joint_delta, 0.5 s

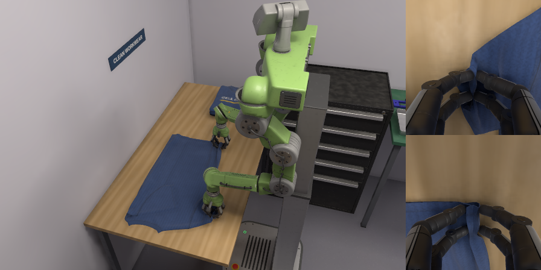R joints 20 -32 42 76 149 101 -52, 351 -295 14, 4 0 -100, -100 0 -4, 19, tips 18 -19 145, 18 16 145, -18 15 145, -18 -16 145. L joints -2 -48 32 98 150 99 -28, 244 192 13, 1 0 -100, 100 0 1, 0, tips 19 9 143, 18 -6 143, -18 -8 143, -18 7 143. Torso joints 839. Base. Camera -82 1158 1344, 27 -72 -63, -95 -32 -4

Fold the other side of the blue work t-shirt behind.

R498510495490502496504481t500518494i500479492m500478492r500522492 L501502499497501499500500t500474484i500536473m500537473r500462473 B500500500
